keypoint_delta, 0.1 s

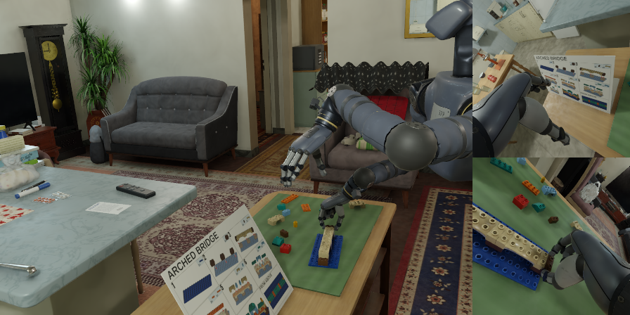R 299 740 1512, -6 100 1, -95 -6 30, 16, tips 15 26 124, 16 69 125, 6 45 63, -11 43 56, -22 42 51. L 153 398 1117, 0 100 0, 93 0 38, 96, tips 15 12 123, 21 -106 124, 4 -106 125, -13 -107 122, -28 -104 102. Base. Camera 792, -2 29 96, 100 6 0

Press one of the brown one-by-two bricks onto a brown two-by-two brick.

R500500500506500498497500501t500497500i500503500m500499500r500500500l500500500 L500500500500499499500500499 B500500500
